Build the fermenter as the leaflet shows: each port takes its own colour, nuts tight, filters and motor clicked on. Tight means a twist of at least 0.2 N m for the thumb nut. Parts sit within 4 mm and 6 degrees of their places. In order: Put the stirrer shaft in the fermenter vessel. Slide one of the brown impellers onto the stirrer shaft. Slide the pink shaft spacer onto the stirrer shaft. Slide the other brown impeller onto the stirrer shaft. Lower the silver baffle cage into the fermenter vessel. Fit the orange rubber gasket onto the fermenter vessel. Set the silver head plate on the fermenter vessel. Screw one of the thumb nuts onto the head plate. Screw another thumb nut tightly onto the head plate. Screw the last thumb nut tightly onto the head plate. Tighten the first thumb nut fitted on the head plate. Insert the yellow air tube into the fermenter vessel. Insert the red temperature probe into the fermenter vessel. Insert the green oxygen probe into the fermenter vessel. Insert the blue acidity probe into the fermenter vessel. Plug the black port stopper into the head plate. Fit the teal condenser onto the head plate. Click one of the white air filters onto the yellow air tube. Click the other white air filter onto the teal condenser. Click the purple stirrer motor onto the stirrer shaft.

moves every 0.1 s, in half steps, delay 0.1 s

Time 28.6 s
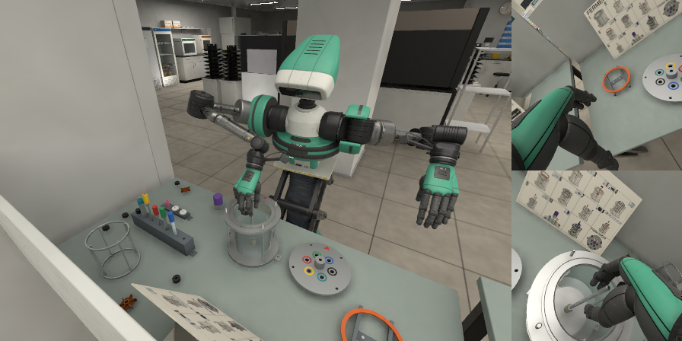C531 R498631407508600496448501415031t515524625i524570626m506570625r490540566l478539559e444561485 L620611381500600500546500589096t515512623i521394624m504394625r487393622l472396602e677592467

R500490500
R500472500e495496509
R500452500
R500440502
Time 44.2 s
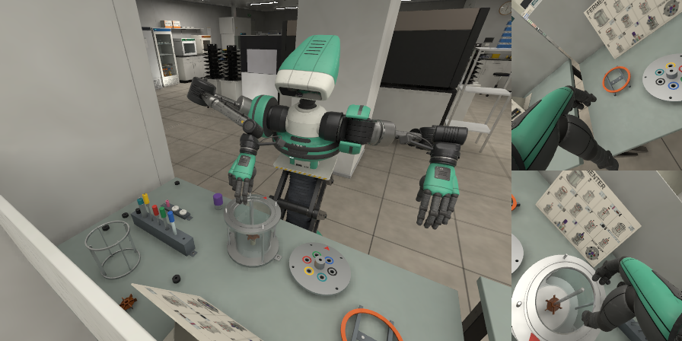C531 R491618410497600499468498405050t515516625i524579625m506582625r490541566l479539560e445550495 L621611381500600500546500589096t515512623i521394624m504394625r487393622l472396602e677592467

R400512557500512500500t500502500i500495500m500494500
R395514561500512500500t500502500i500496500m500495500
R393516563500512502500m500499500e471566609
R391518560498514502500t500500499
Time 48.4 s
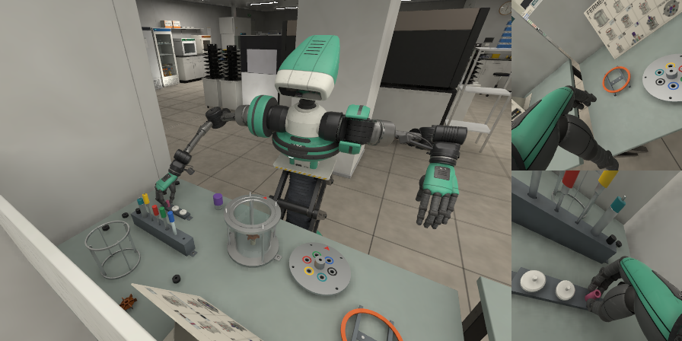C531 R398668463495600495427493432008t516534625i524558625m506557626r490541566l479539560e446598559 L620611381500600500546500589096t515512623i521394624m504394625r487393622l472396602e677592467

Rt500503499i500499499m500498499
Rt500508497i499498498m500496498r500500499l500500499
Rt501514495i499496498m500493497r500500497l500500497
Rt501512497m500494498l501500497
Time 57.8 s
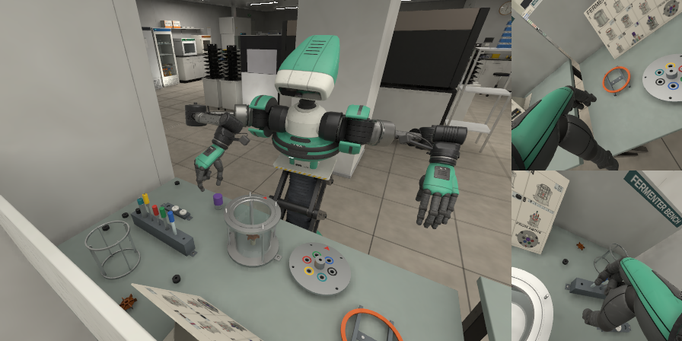C531 R462612415499600496422496437029t515517624i515577625m506544574r490540566l478539560e434577503 L620611381500600500546500589096t515512623i521394624m504394625r487393622l472396602e677592467

B500499503
B500498513
B500495528
B500492542
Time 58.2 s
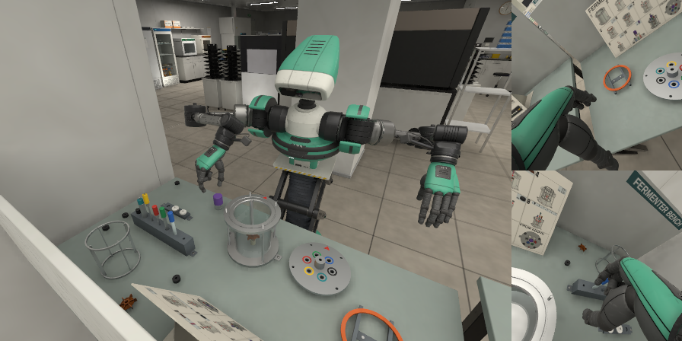C531 R464612413499600496424496435029t515516624i515577625m506544574r490540566l478539560e434577501 L623611383500600500543500590096t515512623i521394624m504394625r487393622l472396602e677592468

B500490554
B501489564
B501488571
B501487574
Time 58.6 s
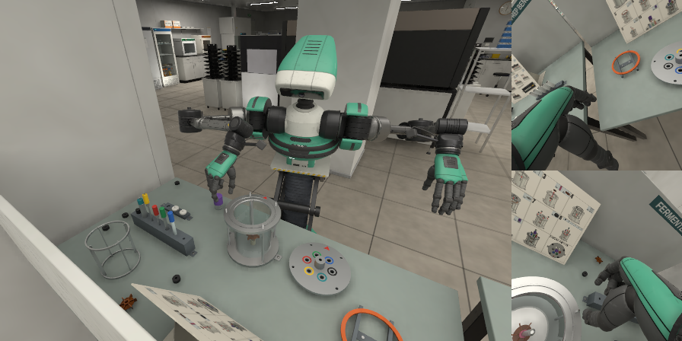C531 R477612399499600495436496423029t515516624i515577625m506544574r490540566l478539560e432577483 L639611397500600500528500596096t515512623i521394624m504394625r487393622l472396602e678592488

B501487574
B501487571
B500488565
B500490556
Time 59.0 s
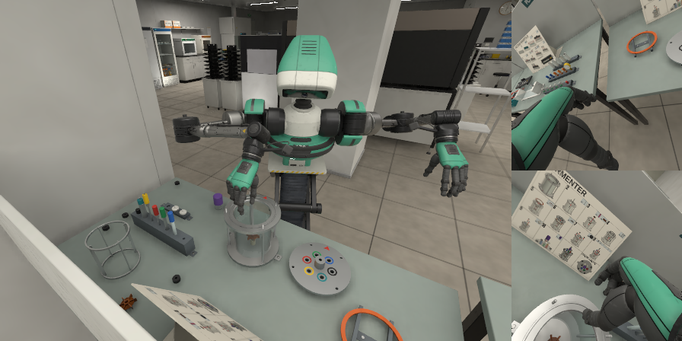C531 R496612386500600495454496411029t515516624i515577625m506544574r490540566l478539560e435577458 L655611418500600500507500600096t515512623i521394624m504394625r487393622l472396602e674592515

B501492544
B501495531
B500497516
hold
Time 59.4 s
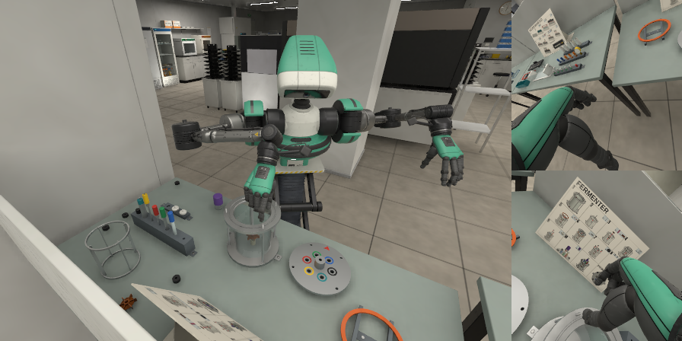C531 R508612380501600496464496407029t515516624i515577625m506544574r490540566l479539560e440577443 L662611430500600500495500600096t515512623i521394624m504394625r487393622l472396602e668592532

hold
hold
hold
R479506493
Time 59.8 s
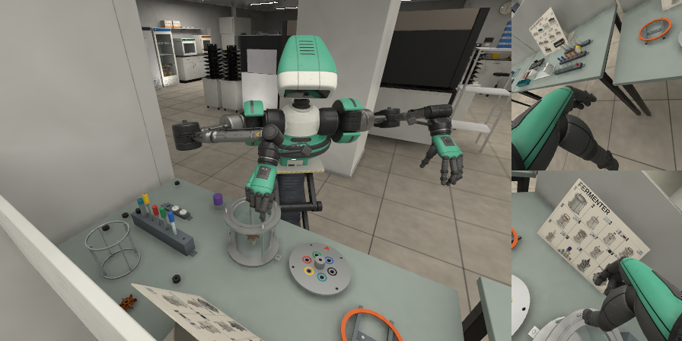C531 R508612380501600495465496407029t515516624i515577625m506544574r490540566l479539560e440577442 L662611431500600500495500600096t515512623i521394624m504394625r487393622l472396602e668592533

R451514486500502500500
R424520478502506500500
R407524472502508500500
R393528468502508500500
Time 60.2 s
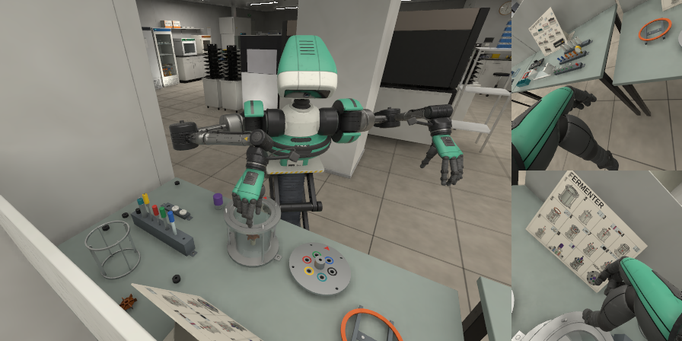C531 R497615377501600497462497408029t515516624i515577625m506544574r490540566l479539560e436579447 L662611431500600500495500600096t515512623i521394624m504394625r487393622l472396602e668592533

R386530465500508500500
R384532464500508500500e471506549
R385534467500508500500
R385536467500506500500
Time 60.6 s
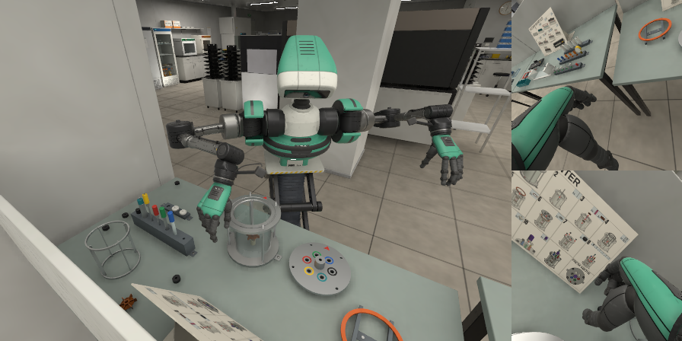C531 R473622369501600498457498410029t515516624i515577625m506544574r490540566l479539560e429582457 L662611431500600500495500600096t515512623i521394624m504394625r487393622l472396602e668592533

R386538465502506500500
R388540465500506500500
R387544467500506502500
R389546467500506502500
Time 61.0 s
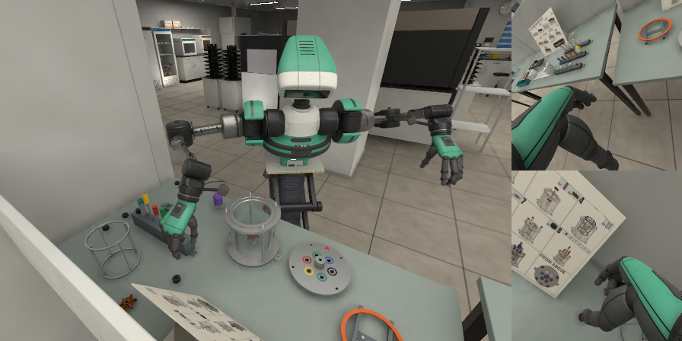C531 R449631362501600499453499412029t515516624i515577625m506544574r490540566l479539560e426584463 L662611431500600500495500600096t515512623i521394624m504394625r487393622l472396602e668592533

R391548468500506500500
R392552466500506500500e508506485
R394554466500506502500e511506475
R399554469500506502500
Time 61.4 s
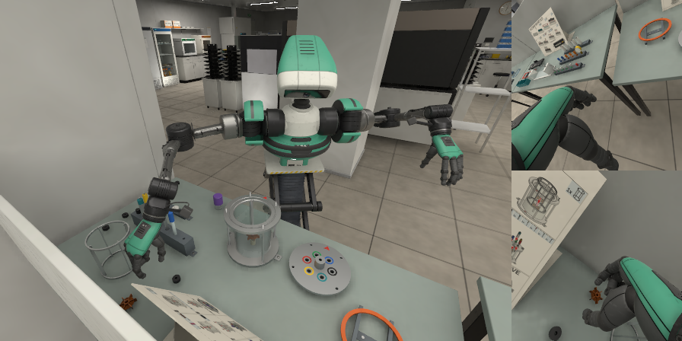C531 R425642355501600500450500414029t515516624i515577625m506544574r490540566l478539560e427586462 L662611431500600500495500600096t515512623i521394624m504394625r487393622l472396602e668592533

R407556470500506502500
R423548474
R444542481498504500500
R469536490
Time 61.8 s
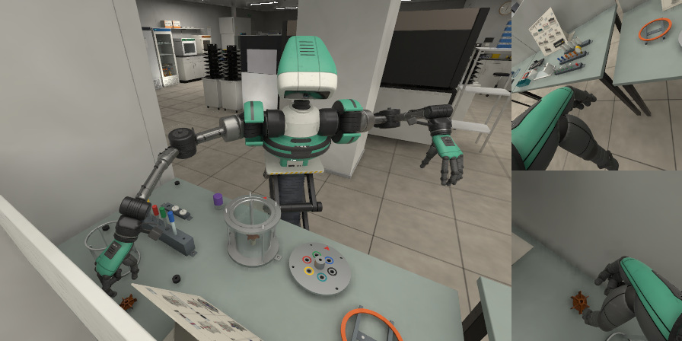C531 R406653349500600501447501415029t515516624i515577625m506544574r490540566l478539560e431589454 L662611431500600500495500600096t515512623i521394624m504394625r487393622l472396602e668593533

R489532494
R501518496
R502506498
hold
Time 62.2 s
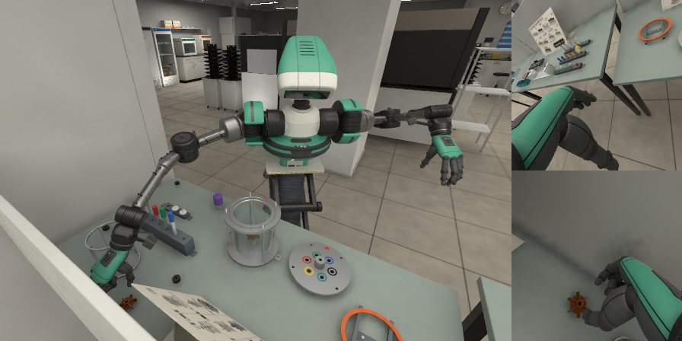C531 R404658348500600500446500416029t515516624i515577625m506544574r490540566l478539560e433592450 L662611431500600500495500600096t515512623i521394624m504394625r487393622l472396602e668593533

hold
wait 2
R502498498
hold
hold
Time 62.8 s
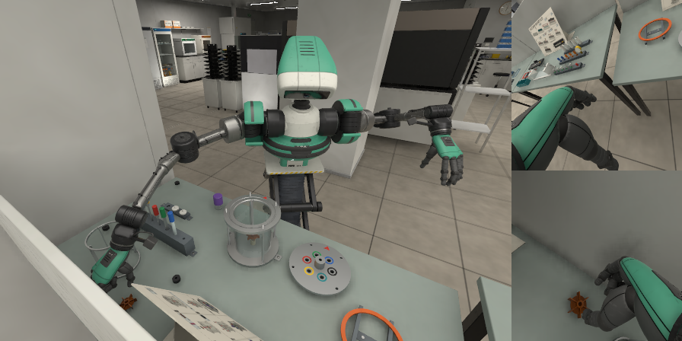C531 R404658348500600500446500416029t515516624i515577625m506544574r490540566l479539560e433592451 L662611431500600500495500600096t515512623i521394624m504394625r487393622l472396602e668593533

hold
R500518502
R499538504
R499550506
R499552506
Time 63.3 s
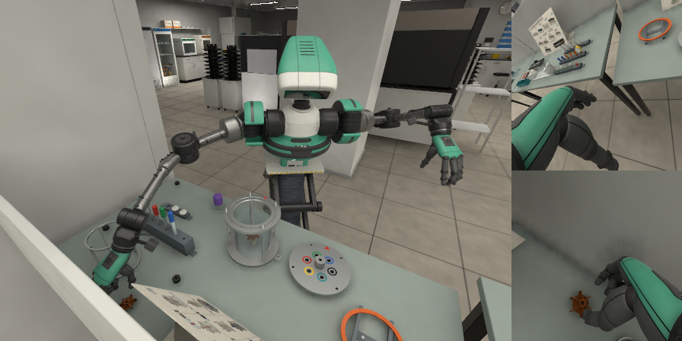C531 R404662348500600500446500416029t515516624i515577625m506544574r490540566l479539560e434593450 L662611431500600500495500600096t515512623i521394624m504394625r487393622l472396602e668593533

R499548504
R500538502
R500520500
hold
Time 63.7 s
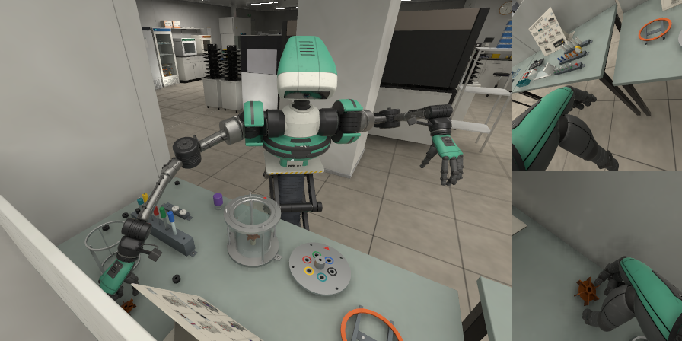C531 R404672349501600500446500416029t515516624i515577625m506544574r490540566l478539560e435597449 L662611431500600500495500600096t515512623i521394624m504394625r487393622l472396602e668593533

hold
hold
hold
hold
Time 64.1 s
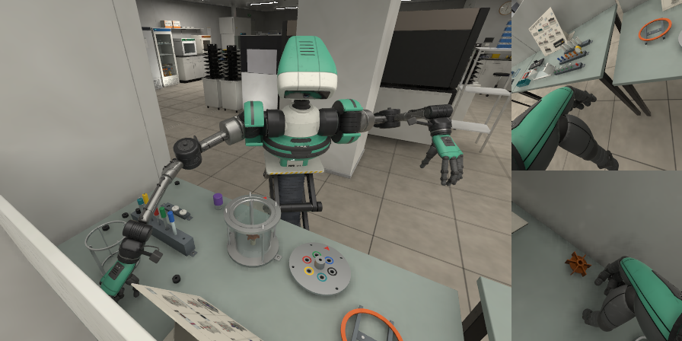C531 R404673349500600500446500416029t515516624i515577625m506544574r490540566l478539560e436598448 L662611431500600500495500600096t515512623i521394624m504394625r487393622l472396602e668593533

R500480500t500504500i500497500
R500460502t500505500i500496500
R501450508t500505500i500496500e484472518
R504450519500498500500t500504500i500496500
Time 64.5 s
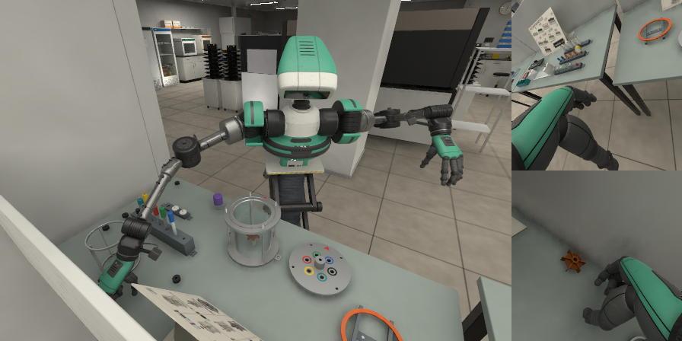C531 R404669349500600500446500416025t515519624i515575625m506544574r490540566l478539560e434596450 L662611431500600500495500600096t515512623i521394624m504394625r487393622l472396602e668593533

R507438535502496500500t500504500i500496500
R510424550502494500500t500504500i500496500
R510408562500490500500t500504500i500496500
R513406570500488498500t500504500i500496500
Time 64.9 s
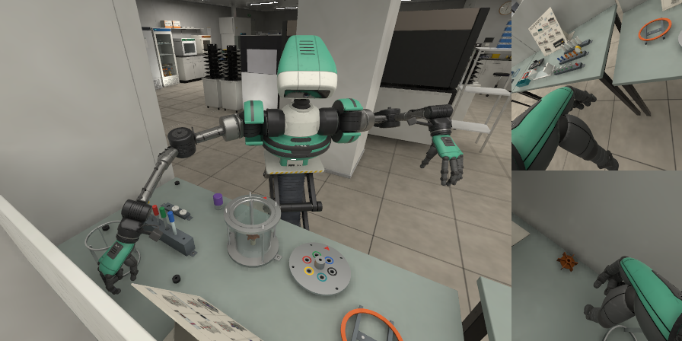C531 R405656356500600500448500415018t515524624i516570625m506544574r490540566l478539560e428589460 L662611431500600500495500600096t515512623i521394624m504394625r487393622l472396602e668592533

R513412568500488498500t499504500i499496500
R512424560502488498500t499504500i499496500
R508442547502490498500t500505500i500495500
R506460533t500504500i500495500
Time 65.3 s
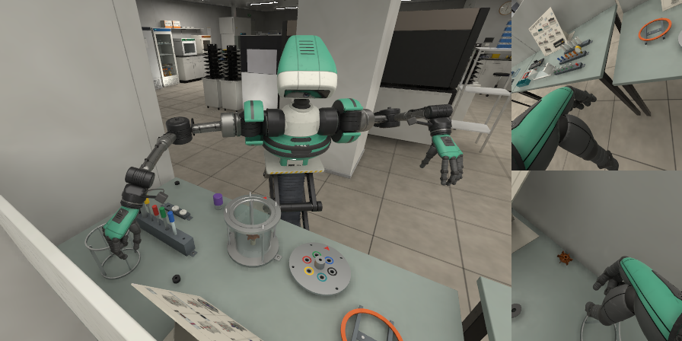C531 R407637370500600499455499411011t515529624i515566625m506544574r490540566l478539560e421584477 L662611431500600500495500600096t515512623i521394624m504394625r487393622l472396602e668592533

R504480517t500505500i500495500
Rt500505500i500495500
R500498500t500505500i501495500
Rt500505500i501494500
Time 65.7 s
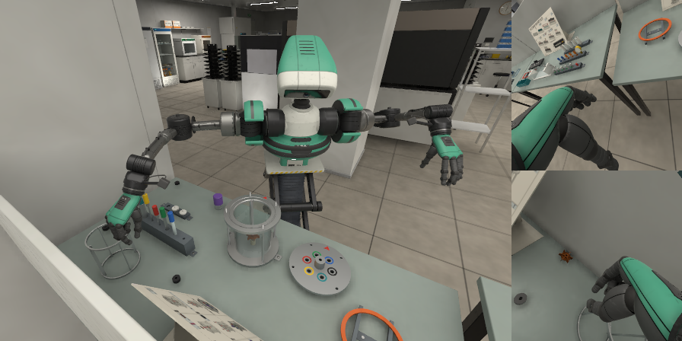C531 R408632374500600500457500410002t515534625i516560626m506544574r490540566l478539560e421583482 L662611431500600500495500600096t515512623i521394624m504394625r487393622l472396602e668592533

Rt500505500i501494500
Rt500505500i501494500 B500500503
Rt500501499i500497499 B500500515
Rt501507498i501493498m500500499r500500499l500500499 B501500532
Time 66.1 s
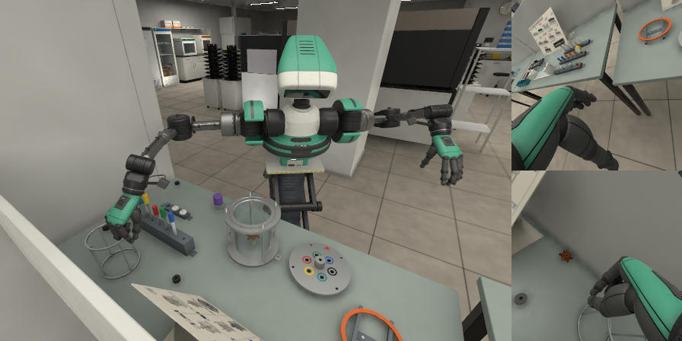C531 R409632374500600500457500410000t515540625i517553626m506544574r490540566l478539560e421583481 L662611431500600500495500600096t515512623i521394624m504394625r487393622l472396602e668592533

Rt501512496i502488496m500500497r500500497l500500497 B502500546
Rt502516494i503485494l501500497 B502500550
Rm500500497r500500497 B502500545
Ri501485494m500500497r500500497l501501498 B501500530
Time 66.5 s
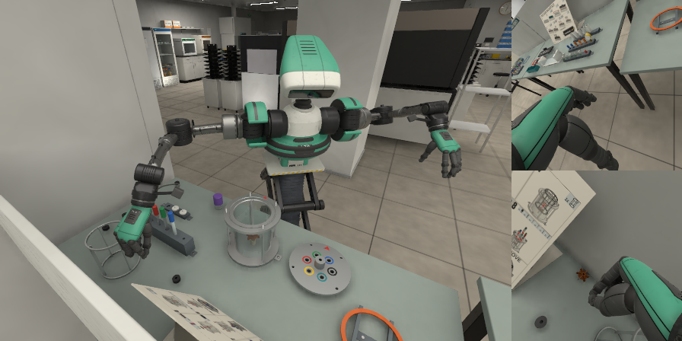C531 R426632358500600500468500405000t515542624i518551626m506544572r490540564l478539557e425583466 L671611444500600500483500599096t515512623i521394624m504394625r487393622l472396602e664592547

Rt501514495m500500497r500500497l501500498
Rm500500497r500500497l500500498
Rm500500497r500500497l500500498
Rm500500497l500500498
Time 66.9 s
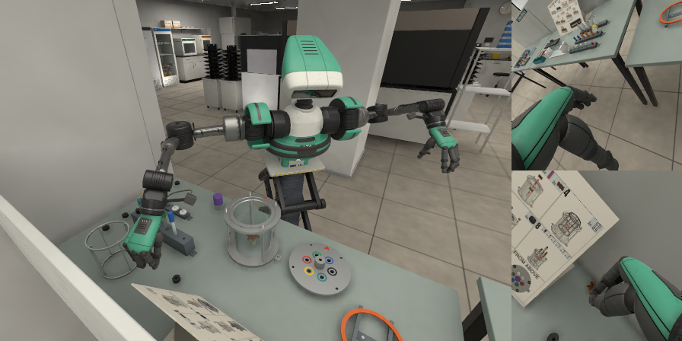C531 R434632351500600500473500404000t514542624i517551626m506544568r490540561l479540555e427583459 L674611451500600500478500597096t515512623i521394624m504394625r487393622l472396602e662592553

Rm500500497r500501497l500501498
Rm500500497l500501498
Rm500501498
Rm500501498r499501499l500501499
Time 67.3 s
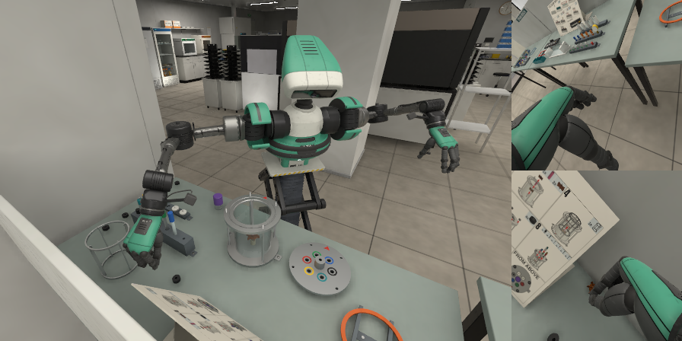C531 R434632351500600500473500404000t514542624i517551626m506544565r490541557l479541552e427583459 L674611451500600500478500597096t515512623i521394624m504394625r487393622l472396602e662592553

hold
Rr499502499
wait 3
R485512490500504500500
R469526478500508500500
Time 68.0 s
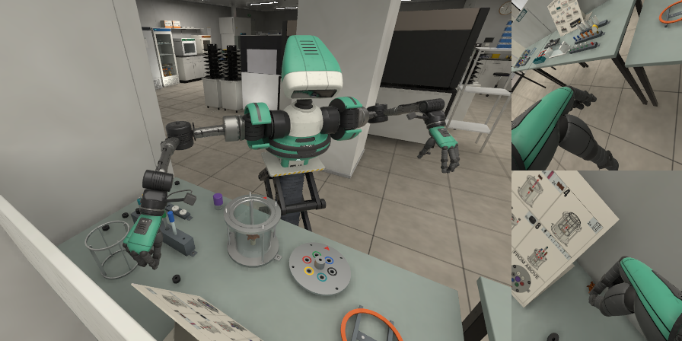C531 R434632351500600500473500404000t514542624i517551626m506545563r490543556l478542551e427583459 L674611451500600500478500597096t515512623i521394624m504394625r487393622l472396602e662592552

R450540463500516500500
R440552454500524500500
R434562449500528500500
R434566451500526502500
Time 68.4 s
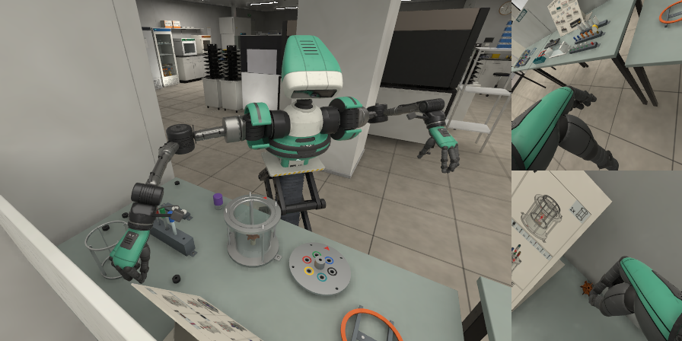C531 R424640344501600501463501407000t514542624i517551626m506545563r490543556l478542551e430585452 L674611451500600500478500597096t515512623i521394624m504394625r487393622l472396602e662592552

R445562460498522502500
R460554470498516502500
R478542483
R491532493500504502500
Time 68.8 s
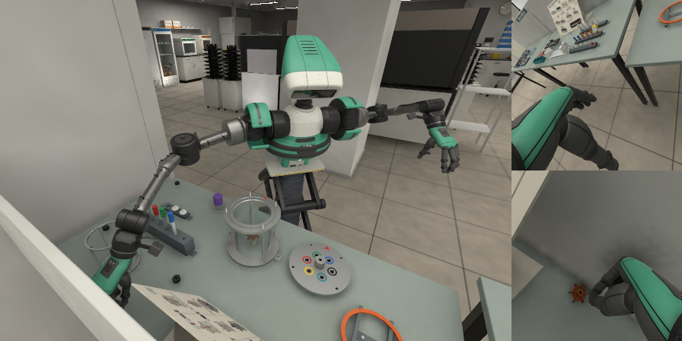C531 R413653336501600501449501414000t514542624i517551626m506545563r490543556l478542551e438590439 L674611451500600500478500597096t515512623i521394624m504394625r487393622l472396602e662592552

R498518498
R500506500
hold
hold
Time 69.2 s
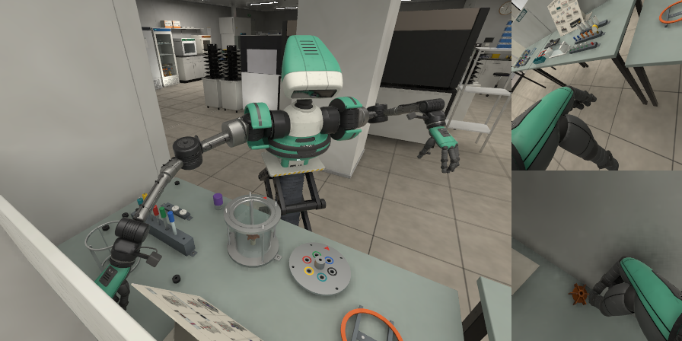C531 R412657335500600501447501415000t514542624i517551626m506545563r490543556l478542551e440592437 L674611451500600500478500597096t515512623i521394624m504394625r487393622l472396602e662592552

hold
hold
R498500502
hold
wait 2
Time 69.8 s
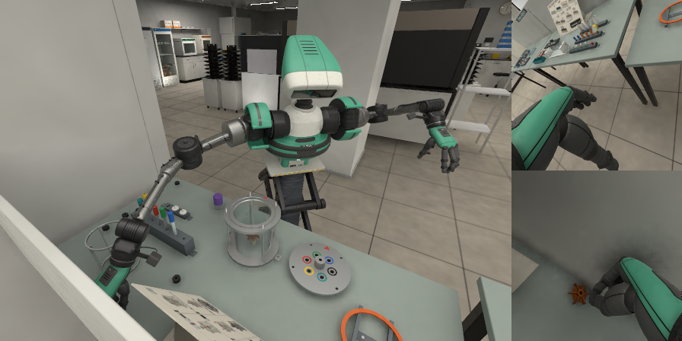C531 R411658335500600500447500415000t514542624i517551626m506545563r490543556l478542551e439592437 L674611451500600500478500597096t515512623i521394624m504394625r487393622l472396602e662592552

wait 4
R503516494
R503534490
R504548486
R502550486
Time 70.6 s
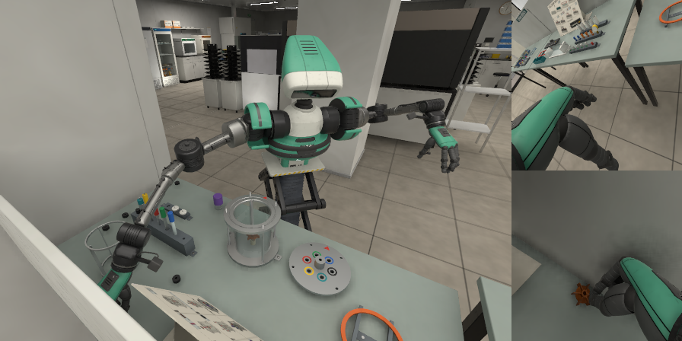C531 R412662334500600501447501415000t514542624i517551626m506545563r490543556l478542551e441593436 L674611451500600500478500597096t515512623i521394624m504394625r487393622l472396602e662592552

R503542490
R501528494
R500518500500500500500
R503510504
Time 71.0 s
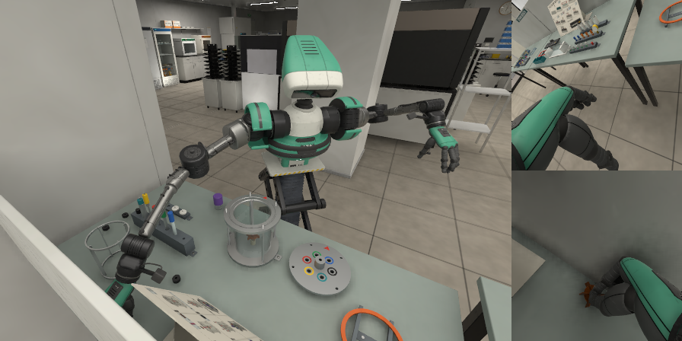C531 R412669332499600499447499415000t514542624i517551625m506545563r490543556l478542551e446598432 L674611451500600500478500597096t515512623i521394624m504394625r487393622l472396602e662592552

R508510513
R513510522
R514510528e474482529
R514504528
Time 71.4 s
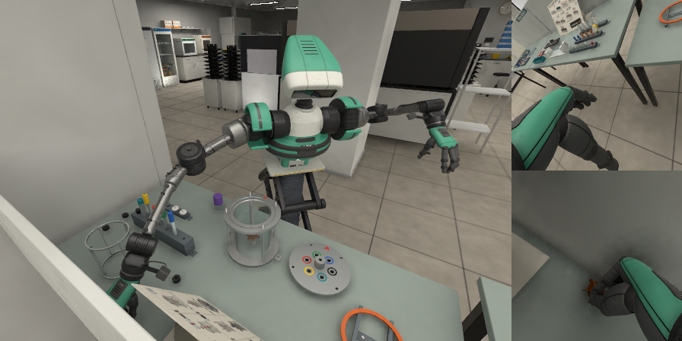C531 R414670335500600499447499415000t514542624i517551626m506545563r490543556l478542551e443597435 L674611451500600500478500597096t515512623i521394624m504394625r487393622l472396602e662592552

R510484517
R505464509
R502456502
R502462502
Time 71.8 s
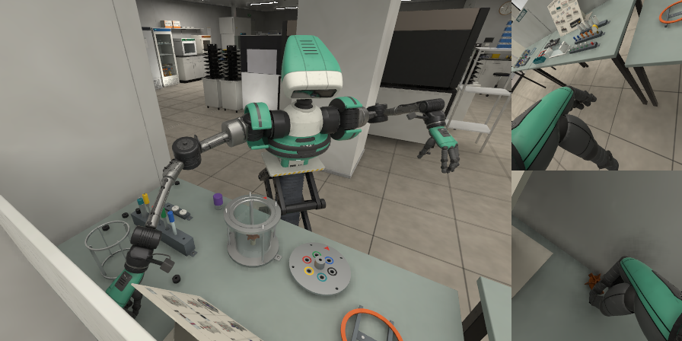C531 R416666338500600500447500415000t514542624i517551626m506545563r490543556l478542551e438593440 L674611451500600500478500597096t515512623i521394624m504394625r487393622l472396602e662592552

R500476500
hold
hold
hold
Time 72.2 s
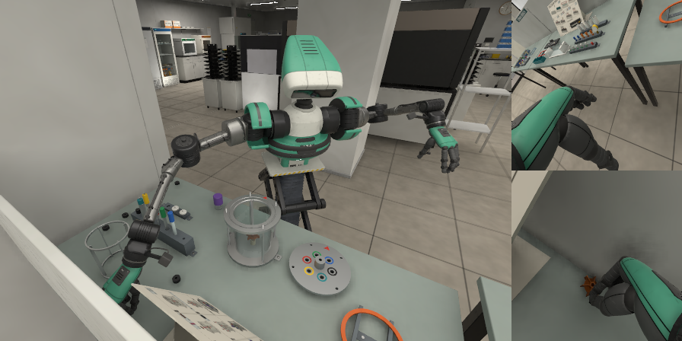C531 R416662338500600500447500415000t514542624i517551626m506545563r490543556l478542551e437591441 L674611451500600500478500597096t515512623i521394624m504394625r487393622l472396602e662592553

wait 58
R498502502t503514495
R496504501t502506497i501493497m500500502r500499502l501499501
R494504501t501488501i499512501m500499506r500498504l501498503
R494504499t502479501i498528501m500499510r500498508l501498507
